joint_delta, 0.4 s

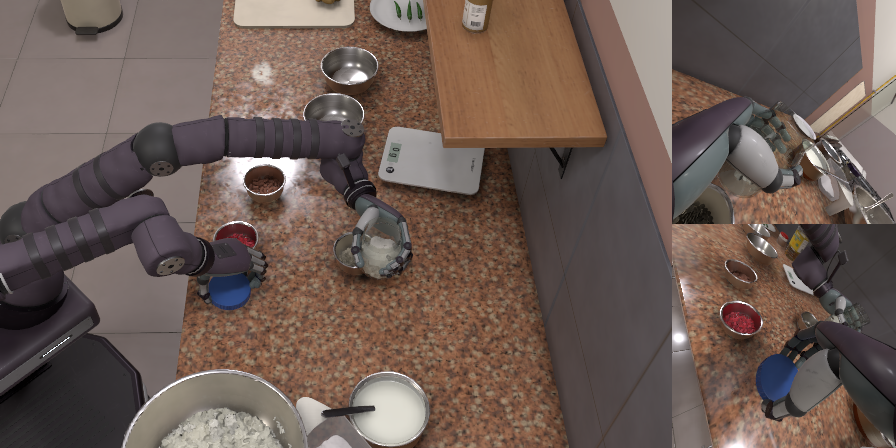R joints -40 56 34 58 -27 56 -16, 474 370 84, 0 -1 -100, 10 100 -1, 69, tips 16 1 140, 21 84 140, 4 86 140, -13 81 136, -27 82 121. L joints 34 36 -28 52 91 73 -17, 655 578 122, 54 -82 -17, -84 -55 -3, 33, tips 17 -14 138, 20 -68 138, 3 -56 141, -13 -65 135, -28 -81 121. Torso joints 371. Camera 1201 -95 1302, -44 45 -78, 72 70 1

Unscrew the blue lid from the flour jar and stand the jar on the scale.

R515506480588479403533485t499529497i499484498m500492499r500496499l500500500 L531499485493549341511485t500476496i500511498m501515495r500502500l500501500
